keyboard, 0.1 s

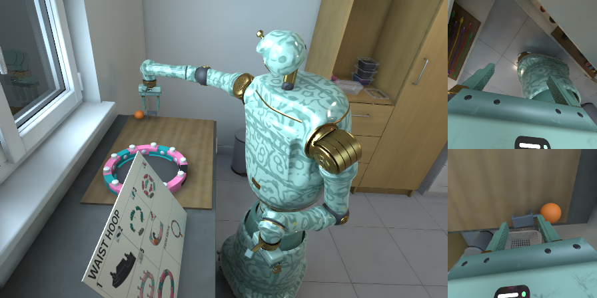R -335 665 1384, 1 100 -2, -99 0 -15, 60. L 204 843 581, 0 100 0, -45 0 89, 110. Base. Camera 1533, 5 54 84, 100 -8 0

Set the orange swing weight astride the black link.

R> f2 w2
